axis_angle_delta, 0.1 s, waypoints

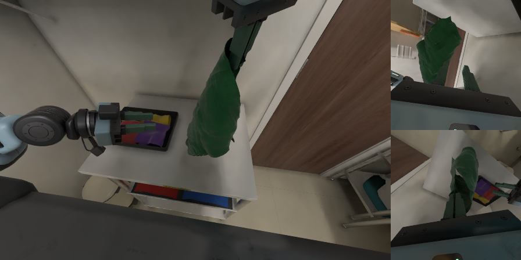R 436 -26 421, 25 7 -97, -68 72 -12, 2. L 415 178 249, 48 -82 -31, 87 50 1, 34. Base. Head 8 50. Camera 177 11 518, 64 9 -76, 15 -99 0

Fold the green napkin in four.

right position: 0.0 0.0 0.0; rotation: 0.88 -0.44 0.18 0.9; gripper: 0.0
left position: 0.0 0.0 0.1; rotation: 0.95 -0.02 -0.30 0.1
base: 0.0 0.1 0.0
